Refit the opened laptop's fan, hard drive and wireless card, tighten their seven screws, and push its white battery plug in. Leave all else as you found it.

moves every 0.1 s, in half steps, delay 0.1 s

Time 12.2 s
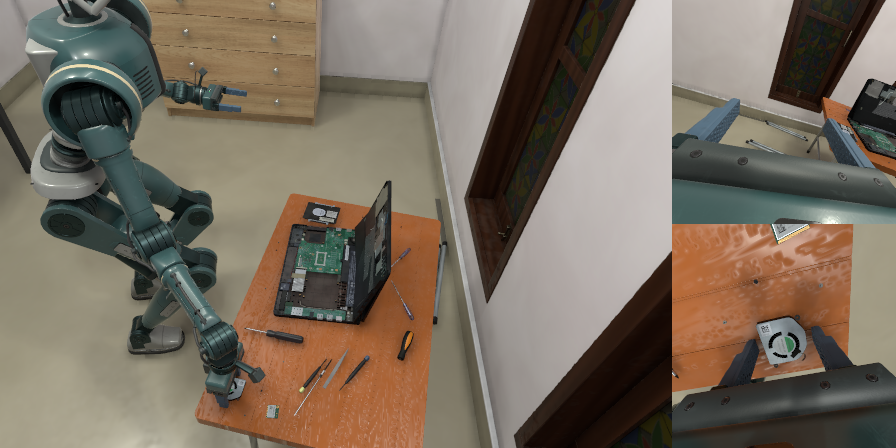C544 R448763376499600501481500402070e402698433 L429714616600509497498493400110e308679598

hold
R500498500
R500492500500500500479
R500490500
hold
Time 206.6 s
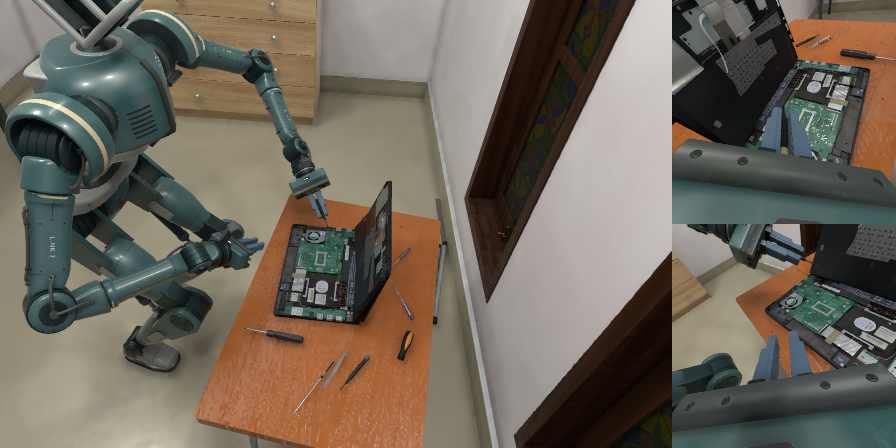C544 R458731465557547567576500435014e367692382 L501730492537538415413547483009e440673591

L464540578514574460500e504496500
L454562587537572477500
L455570585550562492500
R500500500 L464564565546542501500
L474552537533526504500
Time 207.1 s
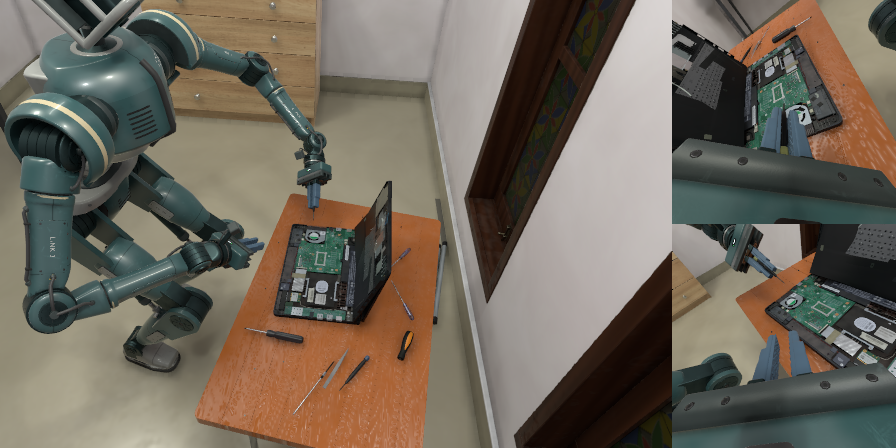C544 R458731465557547567576500435014e367692382 L492743512494552415434562543009e445668591

L483536508518512504500
L494520493
L498508490
hold
hold
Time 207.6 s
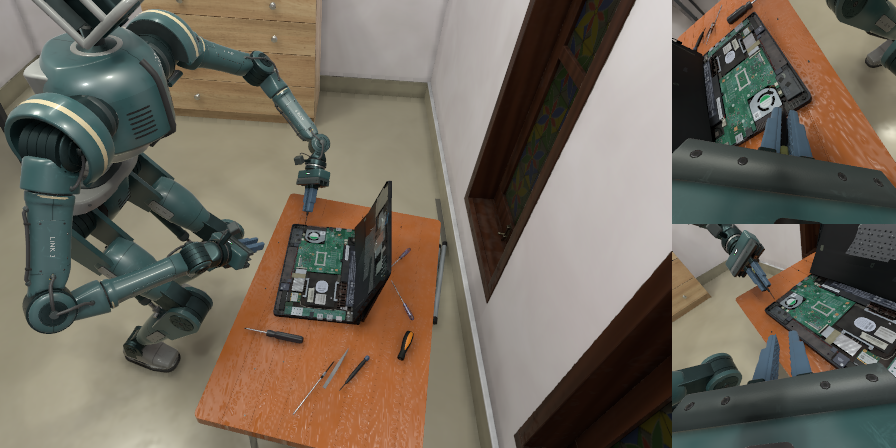C544 R458731465557547567576500435014e367692382 L489749514486561422437555554009e447669588

hold
L501502498500504496500
L503504497499506493500
L505506494498508490500
L503506493498508490500
L501506494
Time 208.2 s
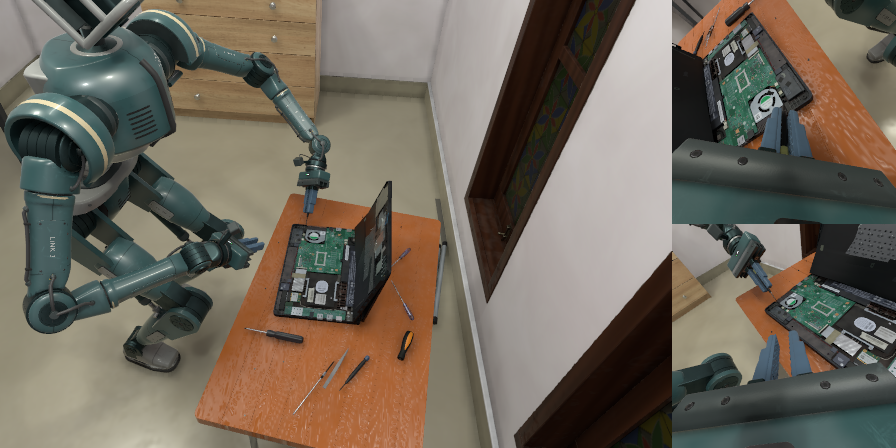C544 R458731465557547567576500435014e367692382 L489750513486561422442559557009e447670587

L500504496
L500504496501500498500
hold
hold
hold
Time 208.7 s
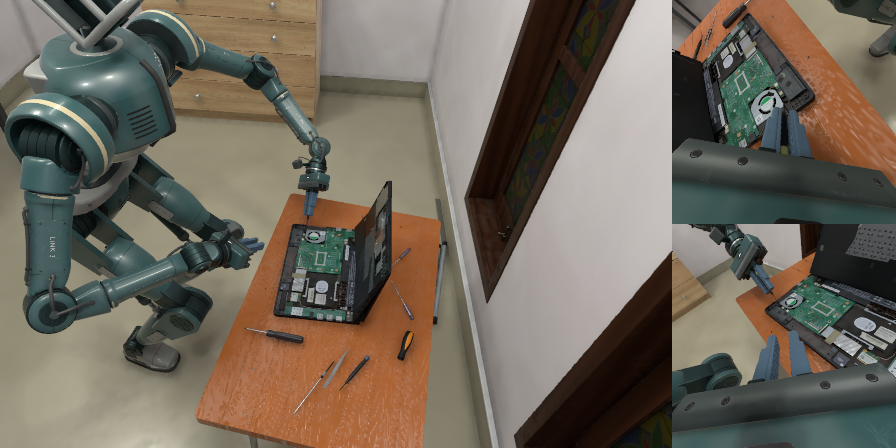C544 R458731465557547567576500435014e367692382 L489751512487562422444560557009e447670586

L500502500
hold
L499502497
hold
hold
hold
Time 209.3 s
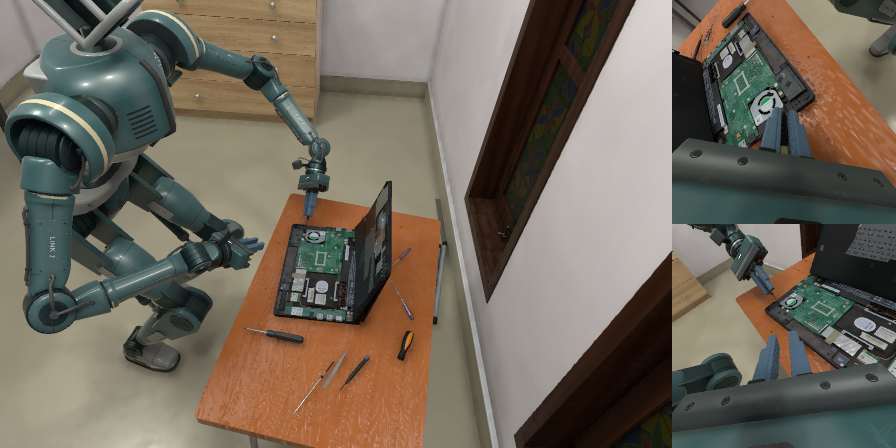C544 R458731465557547567576500435014e367692382 L489752511486562422444560557009e447671586

hold
hold
hold
L501502498
L499502497
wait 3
L500502500
hold
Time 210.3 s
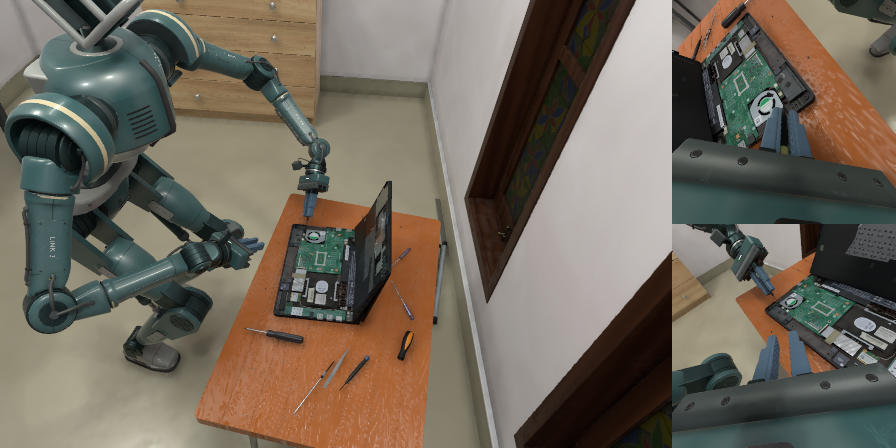C544 R458731465557547567576500435014e367692382 L489752511486562422444560557009e447671586

hold
hold
hold
hold
L500500500
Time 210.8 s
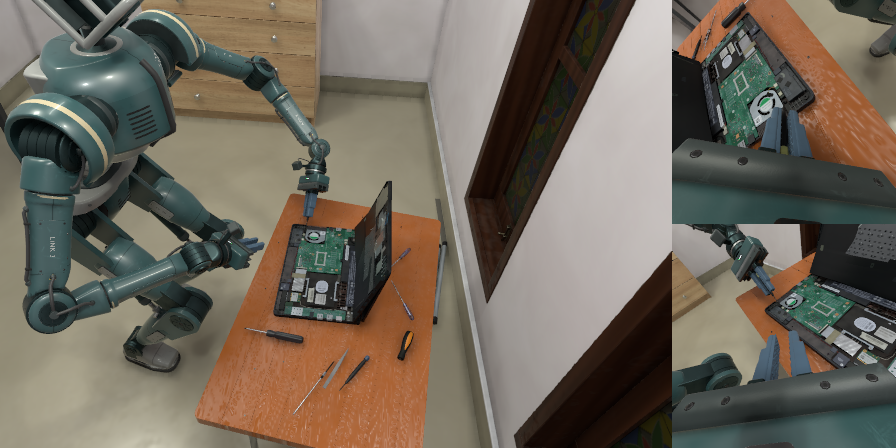C544 R458731465557547567576500435014e367692382 L489752511486561422444560557009e447671586

hold
hold
L500498500
L499498502
L501498503
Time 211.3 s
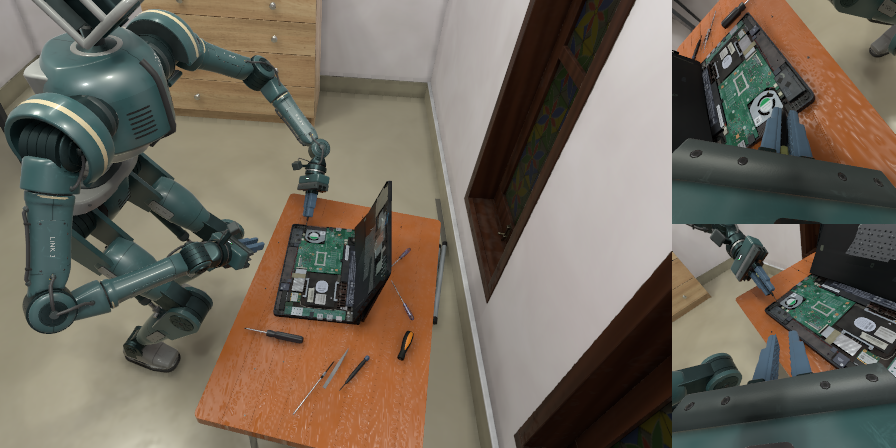C544 R458731465557547567576500435014e367692382 L489752511486562422444560557009e447671586

hold
hold
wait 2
L497494497515496496500
L495490496527494490500
L497490497521496492500
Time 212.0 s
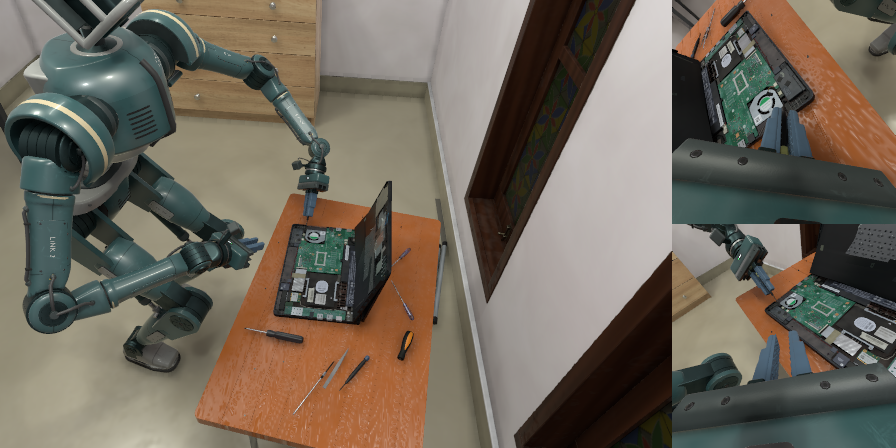C544 R458731465557547567576500435014e367692382 L489751511489567427445557560009e448666588

L498498499508498497500
hold
hold
L501500498
hold
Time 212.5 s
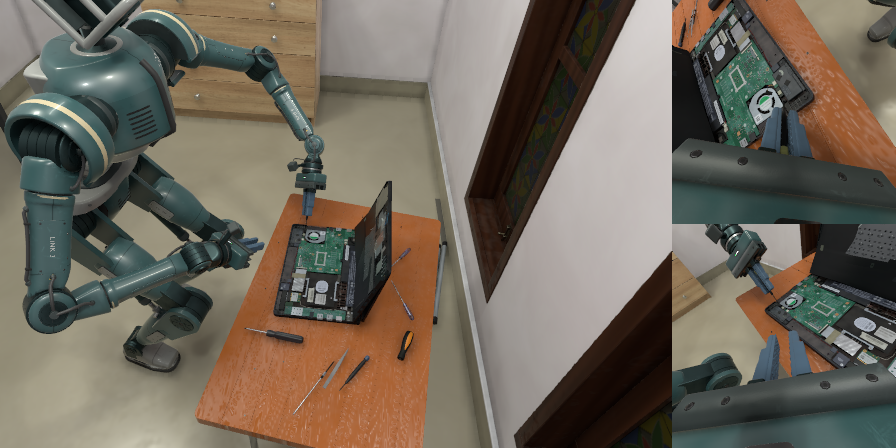C544 R458731465557547567576500435014e367692382 L489751511492572431445555563009e449665589

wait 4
L500502500
hold
hold
L501502498
hold
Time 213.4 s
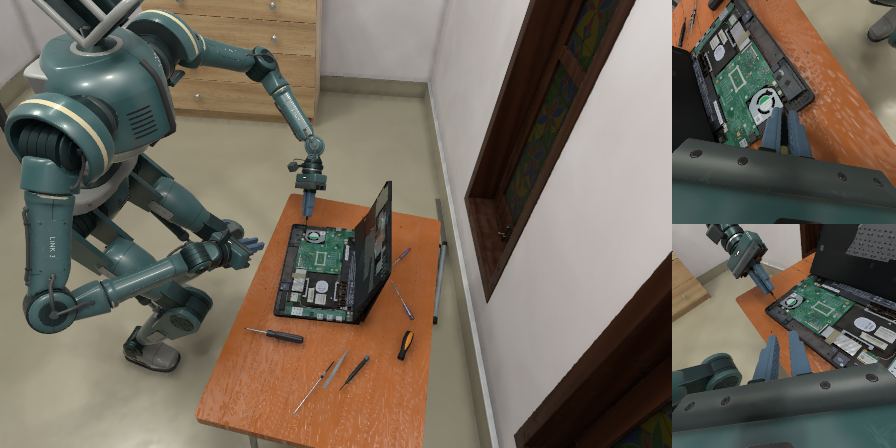C544 R458731465557547567576500435014e367692382 L489751510492572431445555563009e449665588

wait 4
L497498501
hold
L500500500
hold
hold
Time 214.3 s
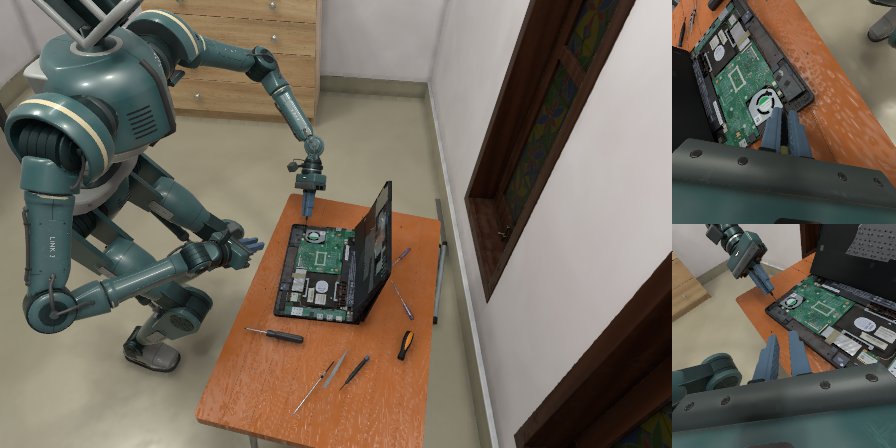C544 R458731465557547567576500435014e367692382 L488751510492572431445555563009e449665588

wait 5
L499500497
hold
hold
hold
hold
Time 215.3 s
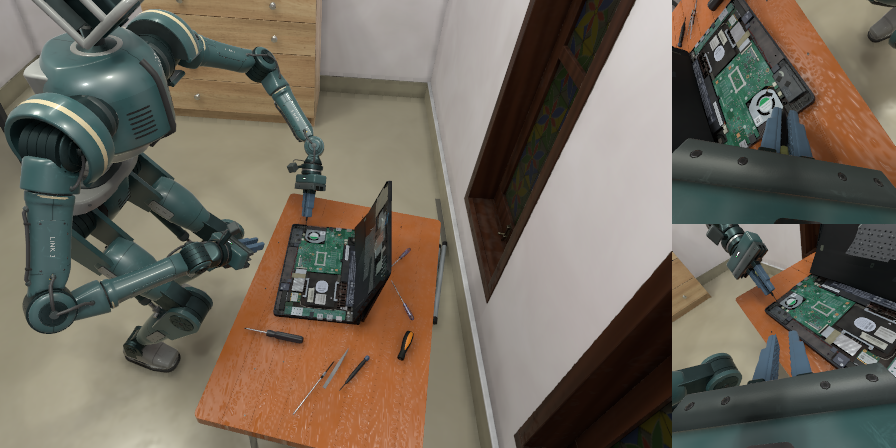C544 R458731465557547567576500435014e367692382 L488751510492572431445555563009e449665588

hold
hold
L501500503
hold
hold
hold
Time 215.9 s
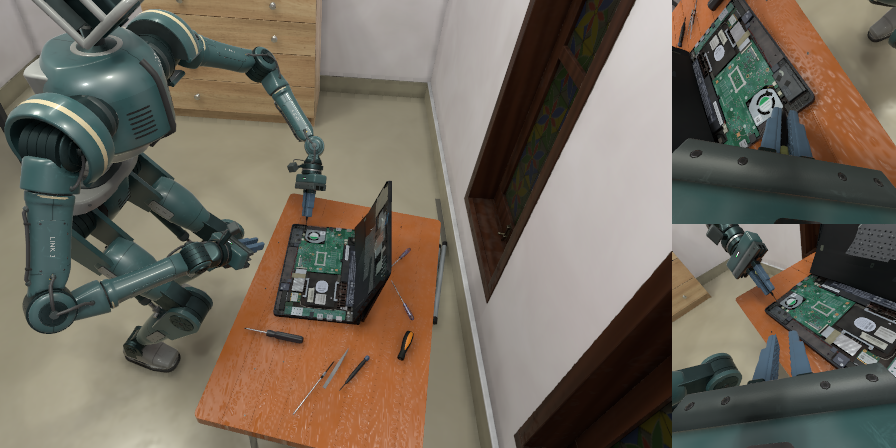C544 R458731465557547567576500435014e367692382 L488751510492572431445555563009e449665588

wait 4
L500498500
hold
hold
hold
L499498502
L500498504500496504500
L501498503503476523500
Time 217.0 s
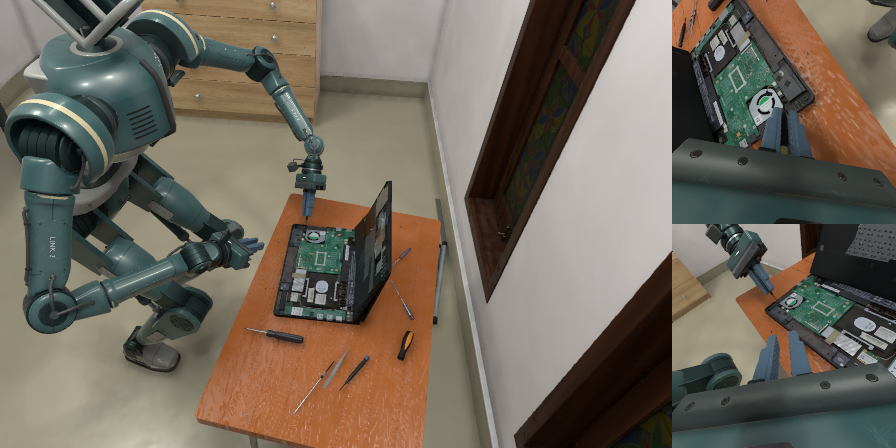C544 R458731465557547567576500435014e367692382 L488751511492572431444554563009e449665589

L499500502505452546500
L498500499507440556500e515480496
L498500499508438559500
L500498500507438561500
L497500501506438560500
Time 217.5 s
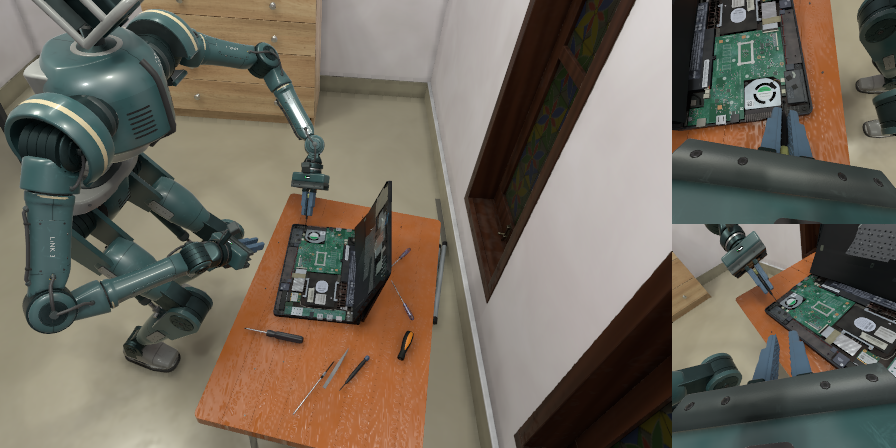C544 R458731465557547567576500435014e367692382 L488750511491572431404513526009e452661588

L498500499506436558500
L498500499508436559500
L500498500506438560500
L500500500505442555500
L500500500504462535500
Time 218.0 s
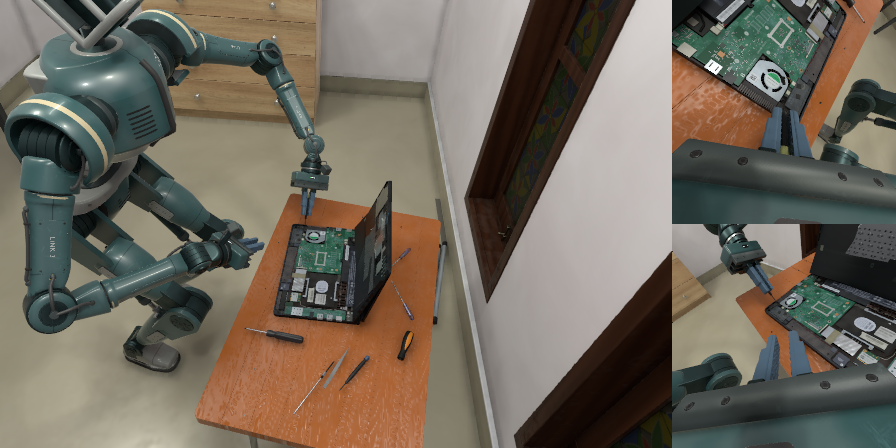C544 R458731465557547567576500435014e367692382 L488750511492572431412462471009e454658587

L498500499502486514500
hold
hold
hold
L502496496509500500500
L502492495519500498500
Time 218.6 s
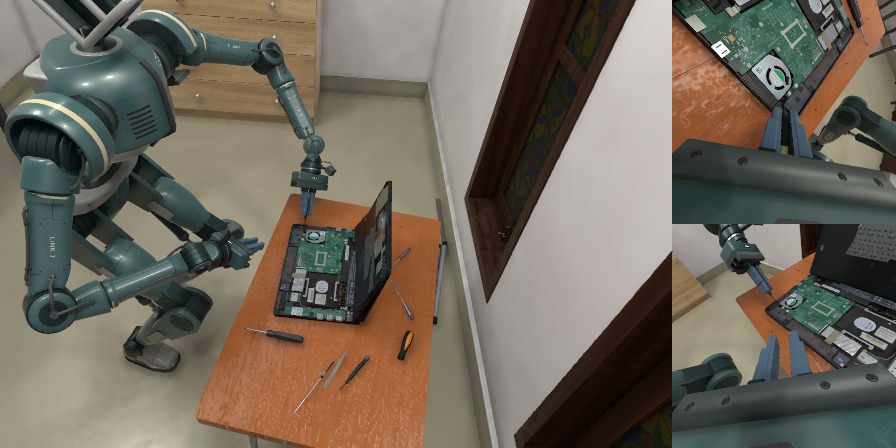C544 R458731465557547567576500435014e367692382 L488750511492572431417457465009e455657586

L504488491523500497500
L503490493523500497500
L503492493523500497500
L500494496523500497500
L500496496523500497500e532456455
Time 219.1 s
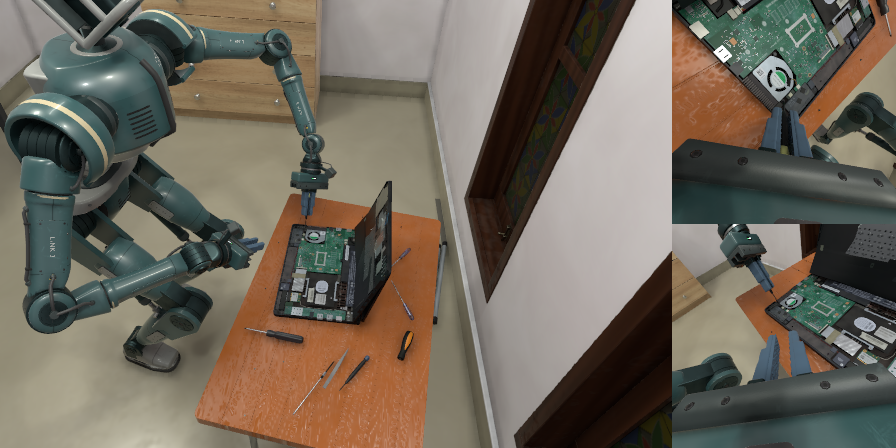C544 R458731465557547567576500435014e367692382 L488748509494585447416467457009e464644578

L501496494523500497500e527462455
hold
hold
hold
L500500500500500500500
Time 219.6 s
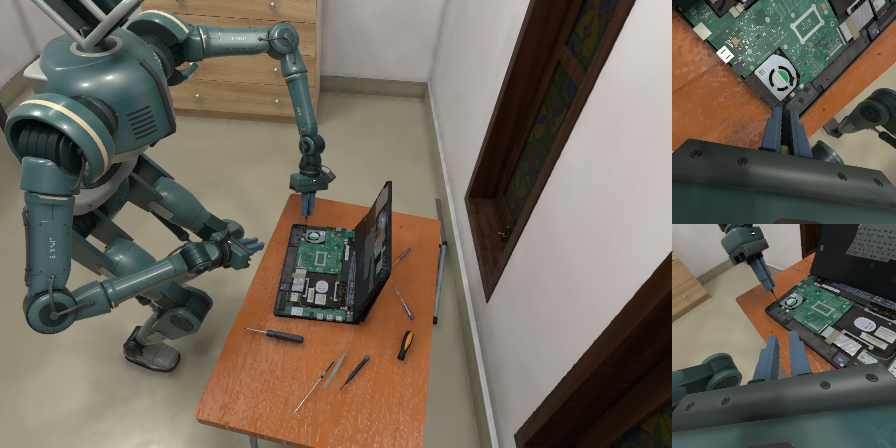C544 R458731465557547567576500435014e367692382 L488747508495591458415474454009e468639572

hold
hold
Le496510509
Le488520521
Le482532529
Le477538531
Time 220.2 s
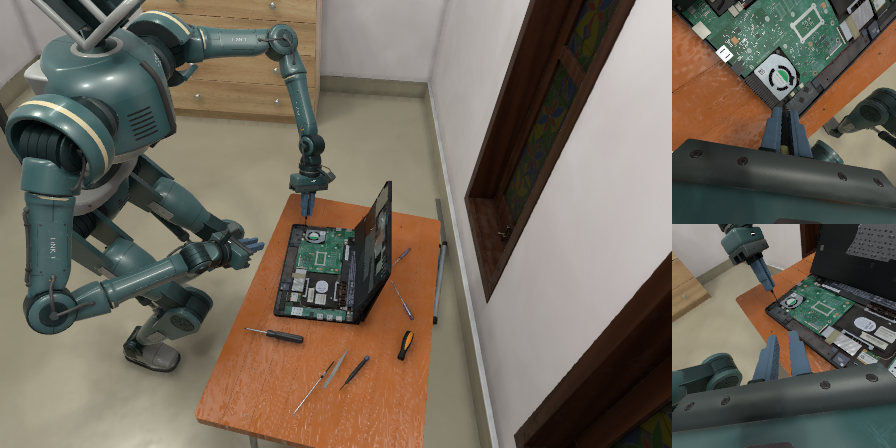C544 R458731465557547567576500435014e367692382 L488747508495591458415474454009e466643576

Le475540530
Le478536525
Le476540524
Le475540521
Le477538516
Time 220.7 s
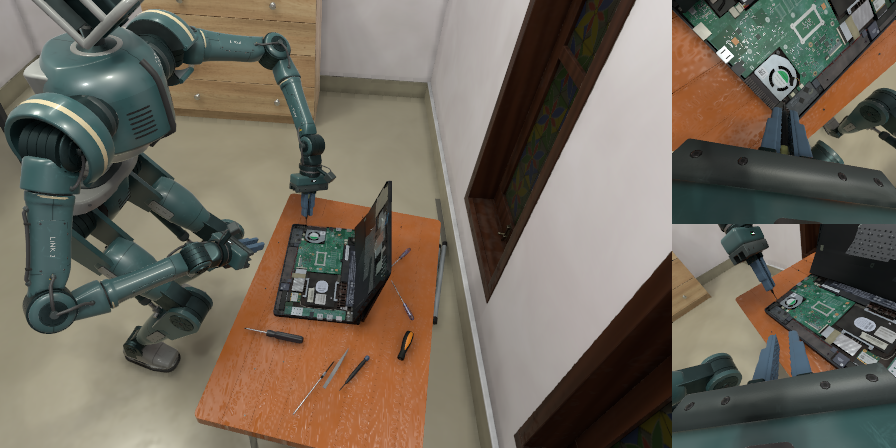C544 R458731465557547567576500435014e367692382 L488747508495591458415474454009e459653583

hold
hold
hold
L497502497
L496504494
L498506495
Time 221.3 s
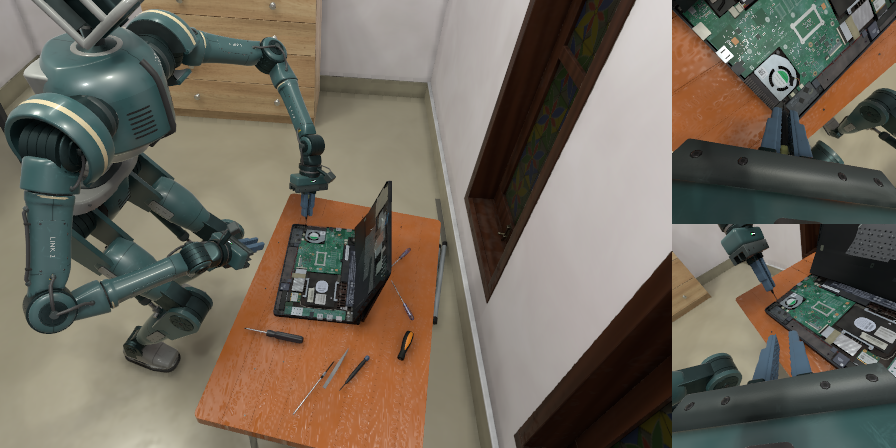C544 R458731465557547567576500435014e367692382 L488748507495591458415474454009e458656583

hold
L500504500
hold
hold
hold
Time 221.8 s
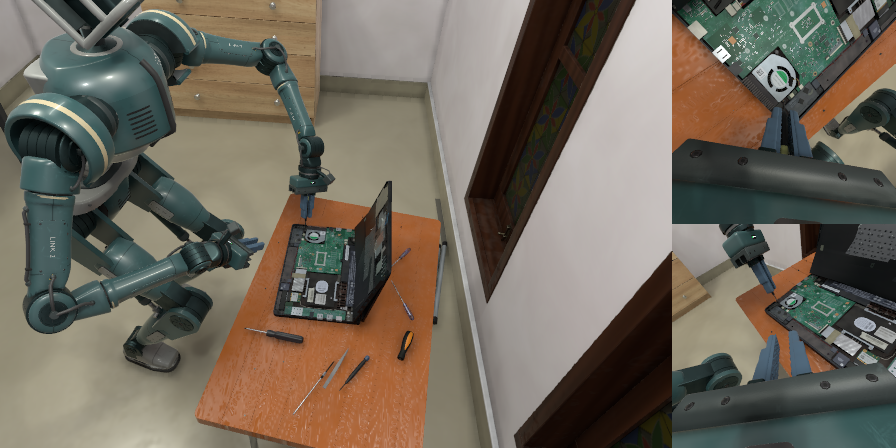C544 R458731465557547567576500435014e367692382 L488749507495591458415474454009e458656583

hold
hold
hold
hold
hold
hold
hold
hold
hold
L502500501
hold
L500500500
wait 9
R500502500 L500502500e497508501
R500504500 L500504500
hold
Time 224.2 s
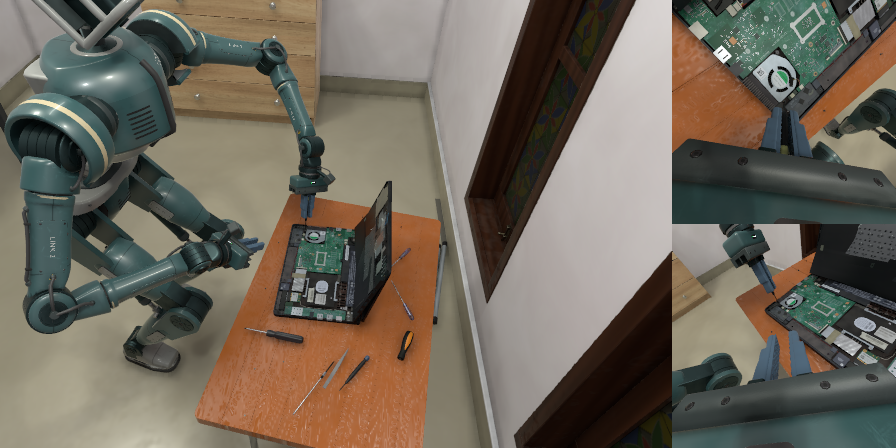C544 R458731465557547567576500435014e367693382 L488749507495591458415474454009e457657583

hold
hold
hold
L499498497
hold
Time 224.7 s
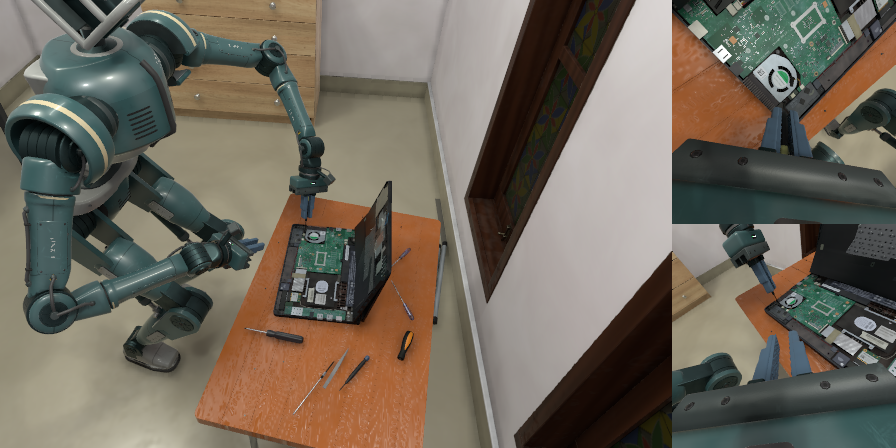C544 R458731465557547567576500435014e367693382 L488749507495591458415474454009e457657583

hold
hold
hold
hold
hold
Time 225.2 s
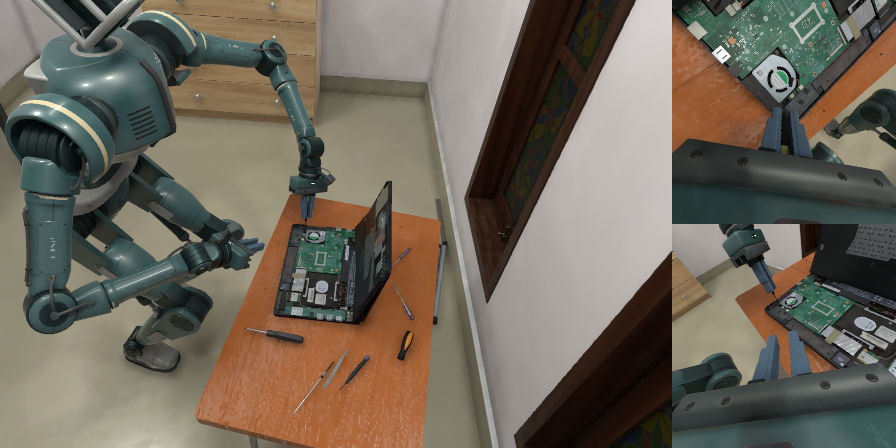C544 R458731465557547567576500435014e367693382 L488749507495591458415474454009e457657583

hold
hold
L498500499
L499500497
hold
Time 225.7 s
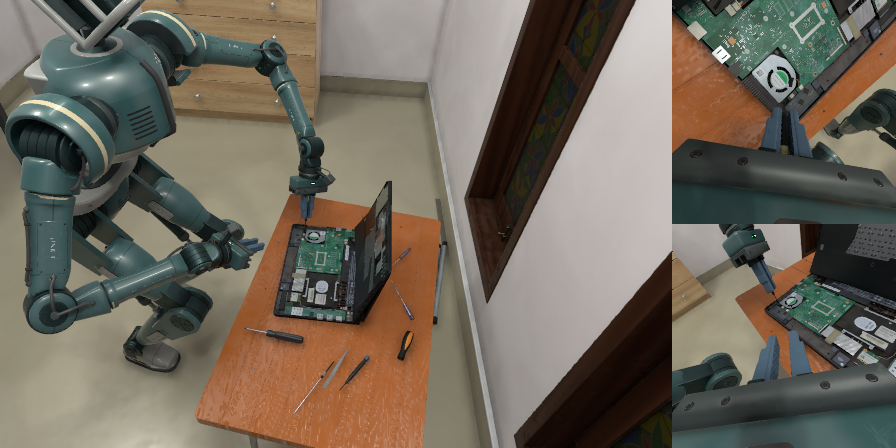C544 R458731465557547567576500435014e367693382 L488749507495591458415474454009e457657583

hold
hold
hold
hold
R500498500
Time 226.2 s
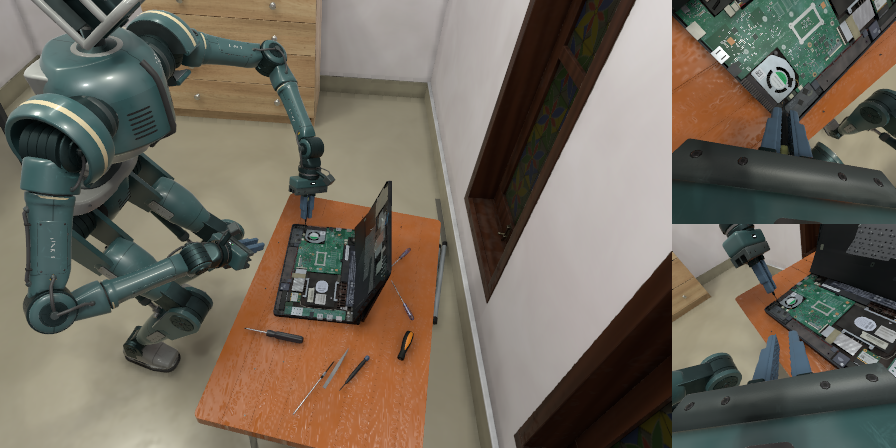C544 R458731465557547567576500435014e367693382 L488749506495591458415474454009e458657583

R500494500 L500494500
R500492500e500492500 L500492500e500490500
R500494500 L500492500e501492498
L500498500
hold
